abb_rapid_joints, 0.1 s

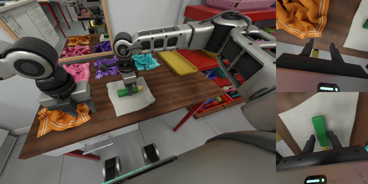R joints 94 27 -98 103 -87 83 -16, 413 -68 762, 0 0 -100, 100 3 0, 46. L joints 108 40 -104 127 100 -80 87, 325 117 797, 0 0 -100, 2 -100 0, 51. Torso joints 232. Base. Head -17 50. Camera 114 -23 1100, 61 -19 -77, -30 -96 0
T_ROB_R: MoveAbsJ [94.4,27.2,-97.9,103.2,-87.4,83.4,-16.0], vmax, fine, tool0;
T_ROB_R: g_MoveTo 45.7;
T_ROB_L: MoveAbsJ [107.9,39.7,-104.4,127.4,99.5,-79.8,86.5], vmax, fine, tool0;
T_ROB_L: g_MoveTo 51.0;
Set_torso [231.5];
Set_base [0.0,0.0,0.0];
Set_head [-17.2,50.2];

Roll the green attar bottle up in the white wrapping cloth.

T_ROB_R: MoveAbsJ [96.7,27.5,-96.0,103.4,-84.7,85.9,-17.3], vmax, fine, tool0;
T_ROB_L: MoveAbsJ [107.8,39.1,-104.2,127.3,99.5,-79.8,87.0], vmax, fine, tool0;
